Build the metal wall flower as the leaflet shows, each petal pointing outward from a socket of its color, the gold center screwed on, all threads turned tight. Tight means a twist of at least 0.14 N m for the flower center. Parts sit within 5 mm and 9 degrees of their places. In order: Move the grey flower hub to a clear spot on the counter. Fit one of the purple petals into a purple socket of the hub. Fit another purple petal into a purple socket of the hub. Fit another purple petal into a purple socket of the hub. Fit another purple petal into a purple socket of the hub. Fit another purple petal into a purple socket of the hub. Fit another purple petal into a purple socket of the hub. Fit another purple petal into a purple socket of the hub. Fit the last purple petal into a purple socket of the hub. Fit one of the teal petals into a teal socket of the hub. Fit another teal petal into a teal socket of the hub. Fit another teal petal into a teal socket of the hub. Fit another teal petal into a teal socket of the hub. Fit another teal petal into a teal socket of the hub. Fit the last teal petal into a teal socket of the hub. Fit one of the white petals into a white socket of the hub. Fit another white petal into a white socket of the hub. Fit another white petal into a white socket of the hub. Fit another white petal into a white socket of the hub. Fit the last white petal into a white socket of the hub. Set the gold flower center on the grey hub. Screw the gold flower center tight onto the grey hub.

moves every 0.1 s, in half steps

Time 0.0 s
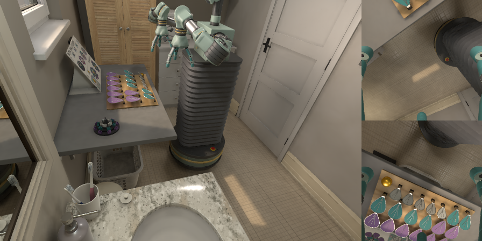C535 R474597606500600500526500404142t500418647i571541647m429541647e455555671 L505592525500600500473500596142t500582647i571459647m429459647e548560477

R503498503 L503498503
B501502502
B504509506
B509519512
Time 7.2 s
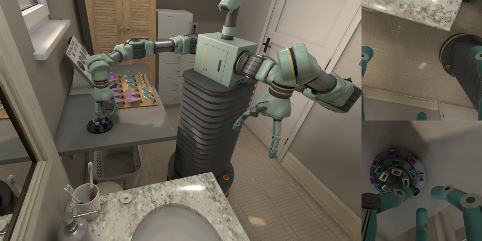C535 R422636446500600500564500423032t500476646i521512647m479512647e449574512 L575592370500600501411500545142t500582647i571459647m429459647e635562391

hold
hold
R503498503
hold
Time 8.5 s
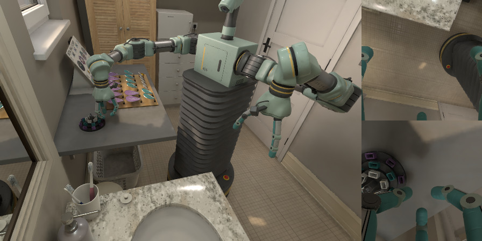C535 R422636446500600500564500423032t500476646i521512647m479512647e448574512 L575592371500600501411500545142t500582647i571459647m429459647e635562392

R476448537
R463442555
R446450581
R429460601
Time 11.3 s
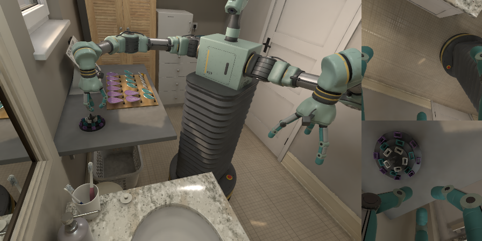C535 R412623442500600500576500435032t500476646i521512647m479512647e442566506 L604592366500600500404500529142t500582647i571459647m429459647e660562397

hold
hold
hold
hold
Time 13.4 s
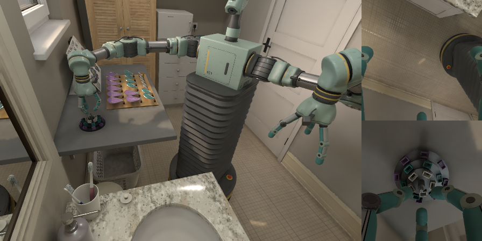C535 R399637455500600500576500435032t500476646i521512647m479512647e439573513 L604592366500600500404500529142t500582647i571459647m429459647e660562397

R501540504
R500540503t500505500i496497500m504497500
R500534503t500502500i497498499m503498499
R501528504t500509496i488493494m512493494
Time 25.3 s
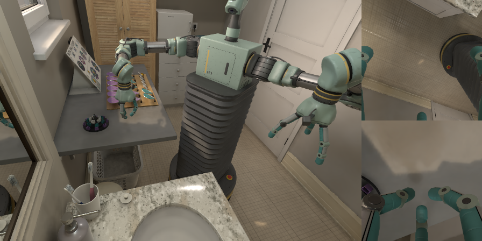C535 R444642458500600500576500435024t500480647i517510647m483510647e435578527 L604592366500600500404500529142t500582647i571459647m429459647e660562397

R500478503
R497460503
R490440501
R476428500
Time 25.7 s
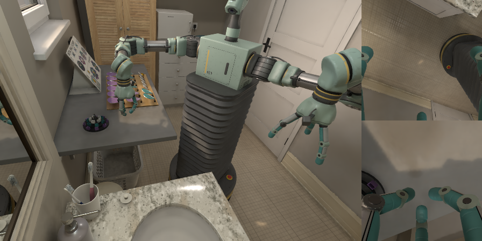C535 R443637457500600500576500435024t500480647i517510647m483510647e435576528 L604592366500600500404500529142t500582647i571459647m429459647e660562397

R448428498
R415438497t500496500i503502500m496502500
R384458494
R364478493
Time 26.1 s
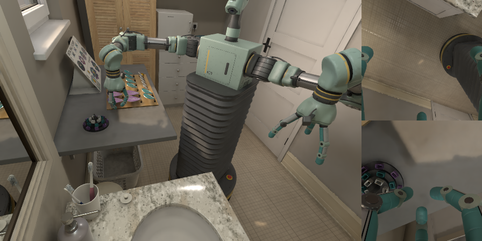C535 R430628456501600500576500435030t500477647i520511647m480511647e435569527 L604592366500600500404500529142t500582647i571459647m429459647e660562397

R357496491
R364508493
R383524493
R407536496
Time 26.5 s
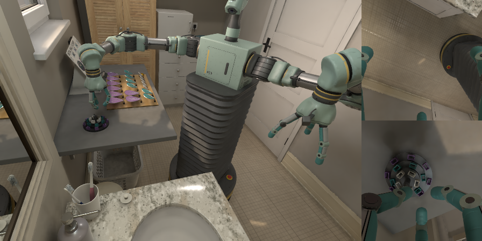C535 R410629455501600500576499435032t500476647i520512647m479512647e437569521 L603592366500600500404500529142t500582647i571459647m429459647e660562397

R438546498
R464546502
R484532503
hold
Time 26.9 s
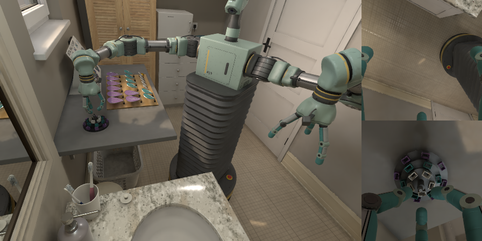C535 R403636455501600500576500435032t500476647i520512647m479512647e438572517 L603592366500600500404500529142t500582647i571459647m429459647e660562397

hold
hold
R501500502
hold
R501504502
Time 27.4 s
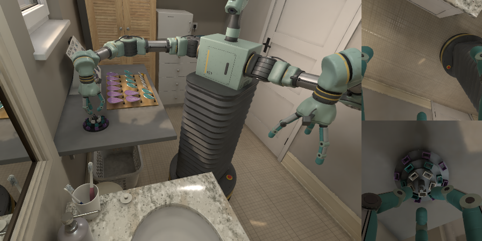C535 R403637454500600500576500435032t500476647i520512647m479512647e438573516 L604592366500600500404500529142t500582647i571459647m429459647e660562397

R501518502
R503532503t500505500i495497500m505497500
R501540504
R501538504t500505500
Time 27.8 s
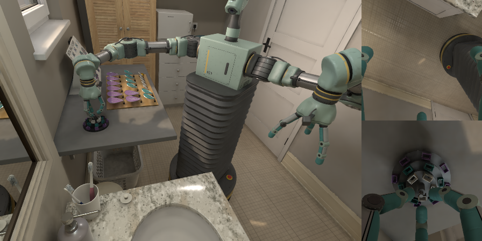C535 R403641455500600500576500435023t500480647i517510647m483509647e438575516 L604592366500600500404500529142t500582647i571459647m429459647e660562397

R500532503t500504498i495497497m506497497
R501526502t500502500i499499500m501500500
R501520502
R501514502m499501501
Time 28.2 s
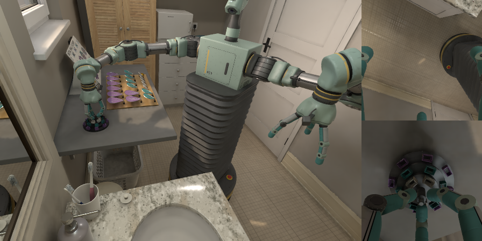C535 R403646454500600500576500435019t500483647i515509647m485509647e438578516 L604592366500600500404500529142t500582647i571459647m429459647e660562397

R501508504
hold
hold
Rt500505500i495497500m505497500
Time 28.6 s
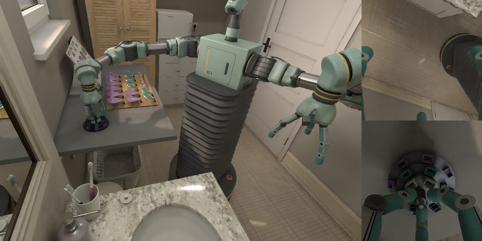C535 R403647455500600500576500435019t500483647i515509647m485509647e438579516 L604592366500600500404500529142t500582647i571459647m429459647e660562397

hold
Rt500505500i495497500m505497500
Rt500500499i495497500m505497500
R501498502t500509496i489494494m511494494
Rt500520488i477487482m523486482
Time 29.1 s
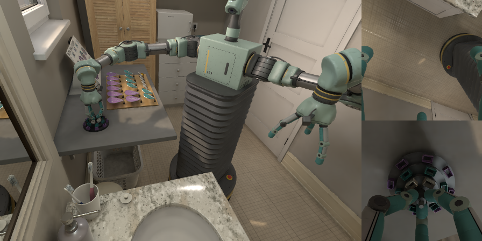C535 R403647455500600500576500435010t500486647i511506648m489506648e438579516 L604592366500600500404500529142t500582647i571459647m429459647e660562397

Rt500529481i467481469m533481469
Ri467481469
Ri467482470
hold
Rm531480471
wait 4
R501494502
R501492502
hold
hold
R501490502
R501486502
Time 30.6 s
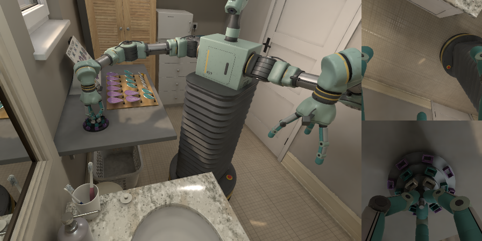C535 R403647455500600500576500435007t500488646i510505646m491506646e438579516 L603592366500600500404500529142t500582647i571459647m429459647e660562397

R507476502
R515468503
R536466505
R558468508
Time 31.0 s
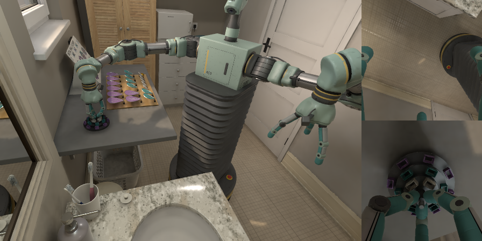C535 R406645454500600500576500435007t500488646i510505646m491506646e438578517 L603592366500600500404500529142t500582647i571459647m429459647e660562397

R583470510
R601476510
R618482511
R632488512
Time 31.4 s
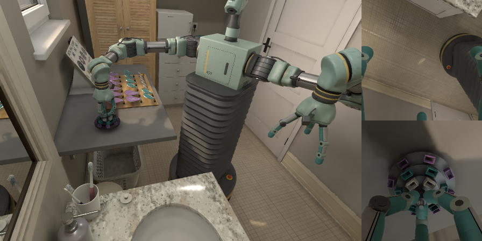C535 R421643456500600500576500435007t500488646i510505646m491505646e436577524 L603592366500600500404500529142t500582647i571459647m429459647e660562397

R639492514
R644492513
R644490513500500500500
R641490513
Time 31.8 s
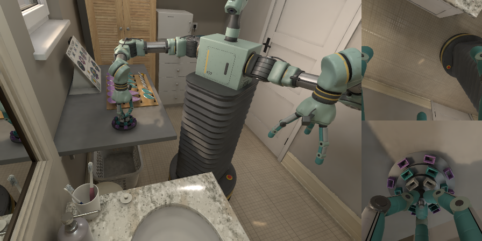C535 R443643457499600500576500435007t500488646i510505646m491505646e435578527 L603592366500600500404500529142t500582647i571459647m429459647e660562397

R631490514
R617492513
R600496512
R582500509
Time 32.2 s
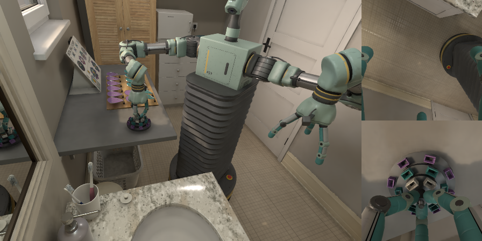C535 R461644458499600500576501435007t500488646i510506646m490505646e436580525 L603592366500600500404500529142t500582647i571459647m429459647e660562397

R559506507
R535512507
R517510504
R505506503
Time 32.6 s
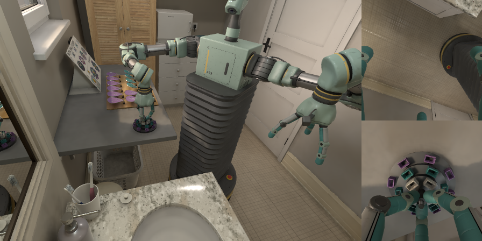C535 R467647459500600500576500435007t500488646i510506646m490505646e437583523 L603592366500600500404500529142t500582647i571459647m429459647e660562397

hold
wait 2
R503502503t500514492i482489487m518489487
Rt500499500i499500500m501500500
Rt500499500i501501500m499501500
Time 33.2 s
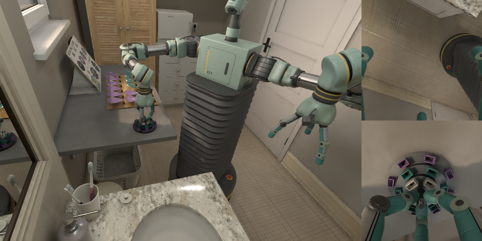C535 R467647459500600500576500435009t500487646i510506646m490506646e437584522 L604592366500600500404500529142t500582647i571459647m429459647e660562397

Rt500498500i502502500m498501500
R500502503t500497499i503502499m498502499
R500502503t500495500i506504500m495504500
Rt500494500i505503500m495503500
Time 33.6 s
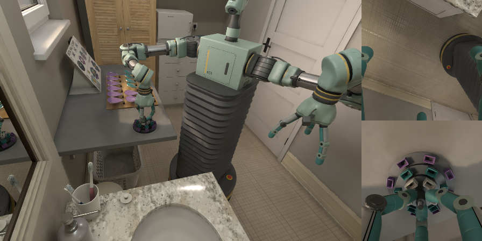C535 R467647459500600500576500435016t500483646i514508646m487508646e437584522 L604592366500600500404500529142t500582647i571459647m429459647e660562397

hold
Rt500495501m496502501
Ri503501501m496502501
R498490504t500496501i503501501
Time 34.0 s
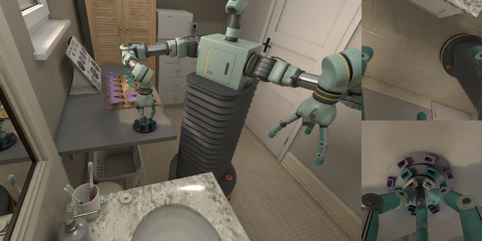C535 R467647459500600500576500435022t500479646i516509646m484509646e437584522 L604592366500600500404500529142t500582647i571459647m429459647e660562397

R498472504t500499501
R495446507500498500500t500502500i498498499m503498499
R491420511500494500500t500507497i491495496m509495496
R479406521498474501500t500502500i500500501m500500501
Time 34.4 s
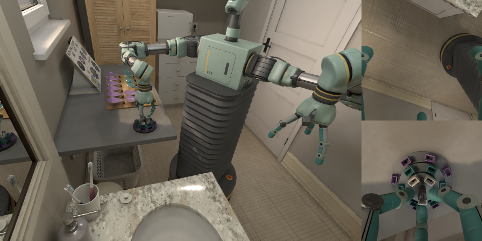C535 R466641459500600500577500436019t500481646i515508645m486508645e436580523 L603592366500600500404500529142t500582647i571459647m429459647e660562397

R462406536500438503500i503502502m497502502
R448422550500404503500t500489502i513507502m487507502
R438446559501380504500t500482500i517510500m483510500
R432468562501368504500t500479500i518511500m482511500
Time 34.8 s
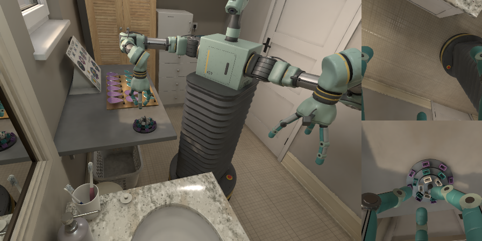C535 R459629465498600499596501471038t500472647i523513647m477513647e435569531 L604592366500600500404500529142t500582647i571459647m429459647e660562397

R429486564502364506500t500486500i513508500m487508500
R427494566505362506500
R427496566505362506500
R427496566505360506500
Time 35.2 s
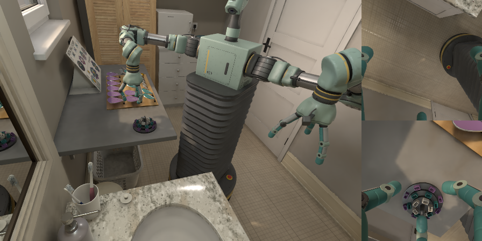C535 R448627475496600499591504542067t500458647i536521647m464521647e434564544 L604592366500600500404500529142t500582647i571459647m429459647e660562397

R427496566505360506500
R427498566507360508500
R427498566507360508500e511484567
R427500566508362509500e512484563
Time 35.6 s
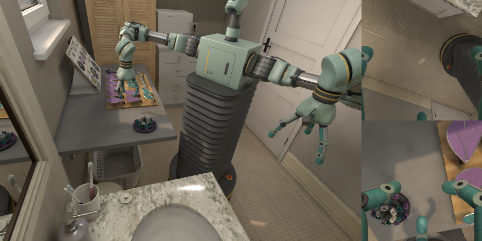C535 R437627485494600498538504593068t500458647i536521647m464521647e436562556 L604592366500600500404500529142t500582647i571459647m429459647e660562397

R427500566509362508500
R427504566511362509500
R427512566511360509500
R429528564509374508500
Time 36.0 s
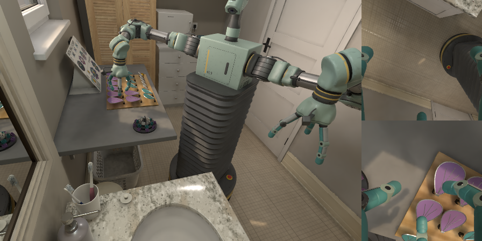C535 R425628495491600497465500594068t500458647i536521647m464521647e438561566 L603592366500600500404500529142t500582647i571459647m429459647e660562397

R429548561508398506500
R439562552507430505500
R456566538
R474554522503482503500
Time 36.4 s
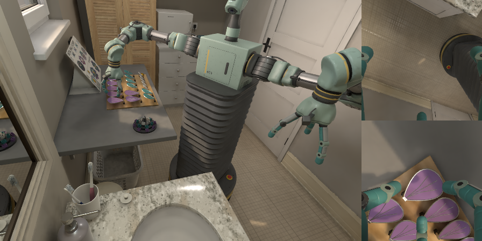C535 R415636503490599496427495569068t500458647i536521647m464521647e439564572 L603592366500600500404500529142t500582647i571459647m429459647e660562397

R489534509
hold
hold
hold
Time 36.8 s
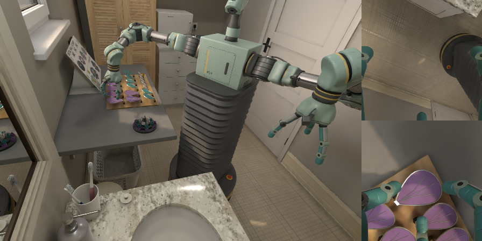C535 R414641504489599497426494566068t500458647i536521647m464521647e439566572 L603592366500600500404500529142t500582647i571459647m429459647e660562397

R501498502
hold
hold
hold
R501500502
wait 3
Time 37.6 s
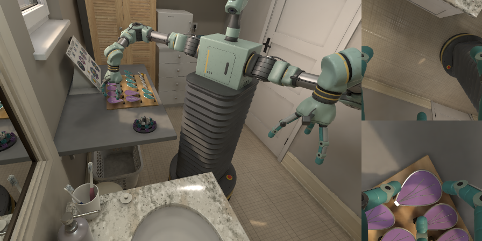C535 R414641504489599497426494567068t500458647i536521647m464521647e439566572 L603592366500600500404500529142t500582647i571459647m429459647e660562397

hold
R500510503
R498524504
R495532504499500498500
R497530503
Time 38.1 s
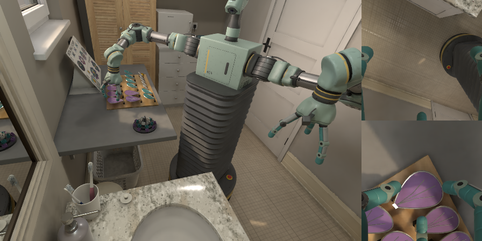C535 R413644504489599497426494567068t500458647i536521647m464521647e439567571 L603592366500600500404500529142t500582647i571459647m429459647e660562397

R498524501
R498516501
hold
hold
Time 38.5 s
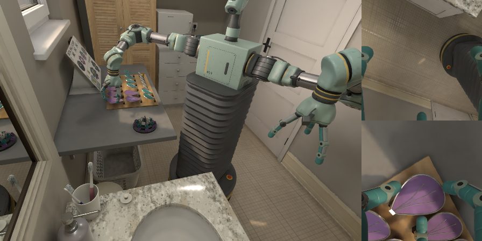C535 R413648504490599496426495567068t500458647i536521647m464521647e439568571 L603592366500600500404500529142t500582647i571459647m429459647e660562397

R501500502
Rt500504500i496498500m504498500
Rt500505500i496497500m504497500
Rt500505500i496497500m504497500
Rt500501500i496497500m500499500
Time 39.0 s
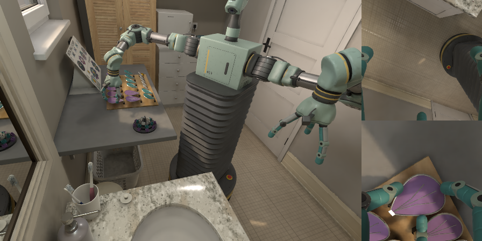C535 R413648504490599496426495567061t500462647i533519647m466520647e439568571 L603592366500600500404500529142t500582647i571459647m429459647e660562397

Rt500503499i496498499m504497499
Rt500506498i493497498m508495498
hold
Rt500506499i493496498m508496498
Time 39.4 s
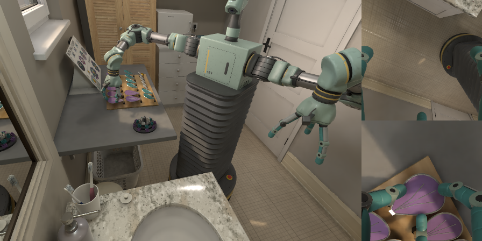C535 R413648504490599496426495567053t500467645i530517646m469517646e439568571 L603592366500600500404500529142t500582647i571459647m429459647e660562397

Rt500504499i492496498m508496498
Rt500505500i491495498m509495498
Rt500506499i490494497m511494497
Ri488494497m512494497
Rt500507498i487493496m513493496
R501500502498500501500t500508498i486493496m514492496
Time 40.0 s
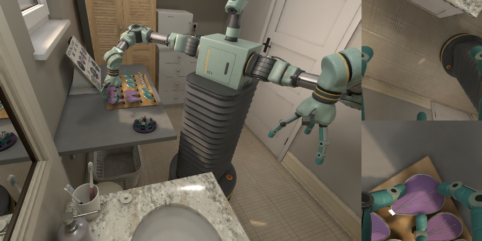C535 R413648504490599496426495567052t500468646i530517646m469517646e439568571 L603592366500600500404500529142t500582647i571459647m429459647e660562397

R504496502498500507500t500509497i485492495m515492495
R507492502495500512500
R507486502495500512500
R505482503
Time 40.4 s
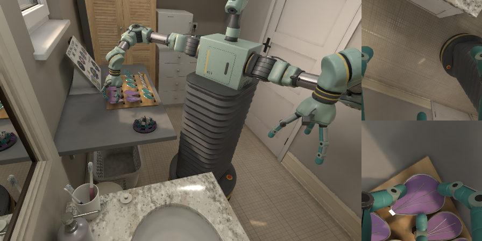C535 R413647504485599495426493566052t500468646i530517646m469518646e439568572 L603592366500600500404500529142t500582647i571459647m429459647e660562397

R503474503
R501466502
R501452502
R501436502
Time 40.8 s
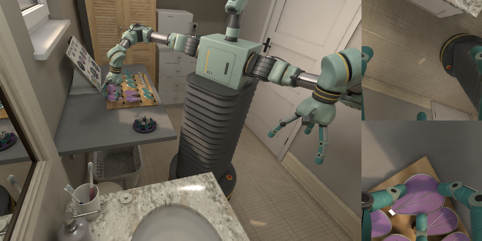C535 R413643504484598494426492567052t500468646i530517646m469517646e440567574 L603592366500600500404500529142t500582647i571459647m429459647e660562397

R504416499
R508402491e501464492
R523406459e493454464
R541420425501498502500
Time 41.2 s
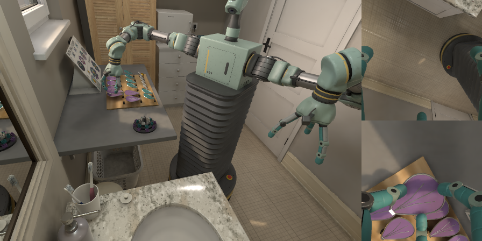C535 R414629503484598493426492567052t500468646i530517646m469517646e440563574 L603592367500600500404500529142t500582647i571459647m429459647e660562397

R558446389
R569468366501496502500
R576486355
R579494353500496500500
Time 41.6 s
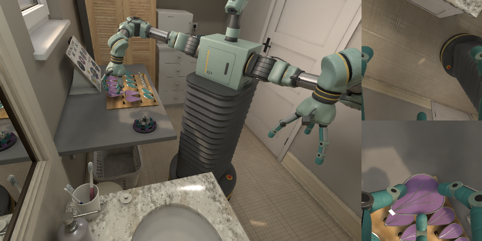C535 R423623484483598494425491565052t500468646i530517646m469517646e437556557 L603592366500600500404500529142t500582647i571459647m429459647e660562397

R579498353500496500500
R577500354498496501500
R574514365
R565532380498498501500
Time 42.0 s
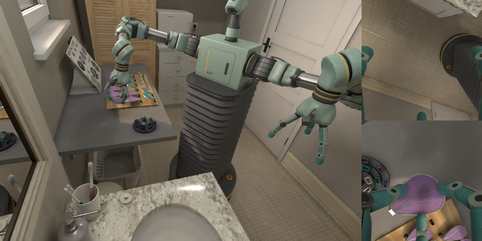C535 R435623461483598494424490564052t500468646i530517646m469517646e436554533 L603592366500600500404500529142t500582647i571459647m429459647e660562397

R547556414
R529574448
R513576478
R505566496
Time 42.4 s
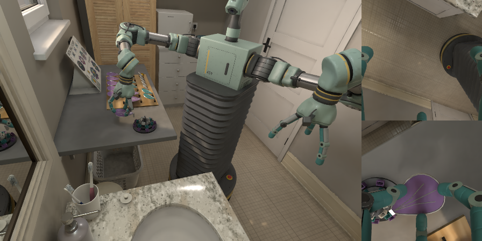C535 R441633449482598494424490564052t500468646i530517646m469517646e438559520 L604592366500600500404500529142t500582647i571459647m429459647e660562397

R501542502
hold
R501506502
hold
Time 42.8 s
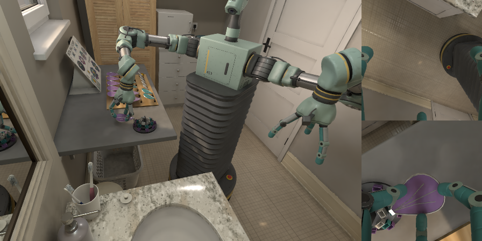C535 R441639449482598494424490564052t500468646i530517646m469517646e438563519 L604592366500600500404500529142t500582647i571459647m429459647e660562397

hold
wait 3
R500498506
hold
hold
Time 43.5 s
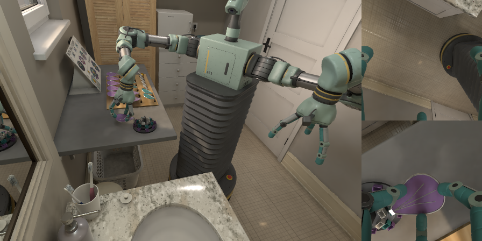C535 R441639449482598494424490564052t500468646i530517646m469517646e437563519 L604592366500600500404500529142t500582647i571459647m429459647e660562397

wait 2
R498508504500498500500
R498518504499498498500
R498524504
R498522504
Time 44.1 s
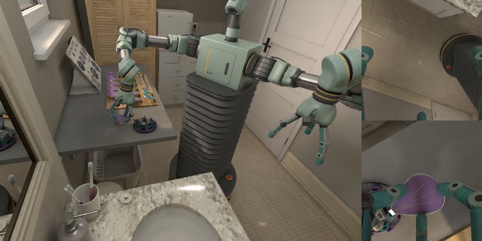C535 R441641449483598494423491563052t500468646i530517646m469517646e437564520 L604592366500600500404500529142t500582647i571459647m429459647e660562397

R498516501
R500512503
R500512503
R500510503
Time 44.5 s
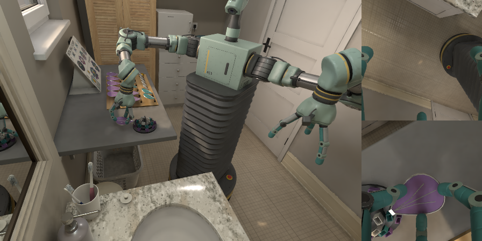C535 R441644449483598493423491563052t500468646i530517646m469517646e437566520 L604592366500600500404500529142t500582647i571459647m429459647e660562397

hold
R500502503
hold
hold
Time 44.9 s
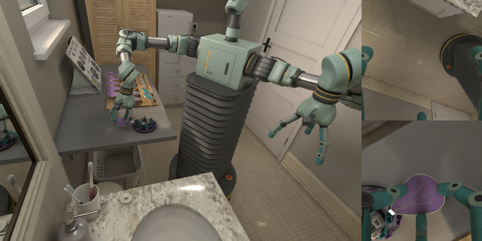C535 R441645449483598493423491563052t500467646i530517646m469517646e437567520 L604592366500600500404500529142t500582647i571459647m429459647e660562397

hold
R500504503
R500508503
R500510503
R500510503
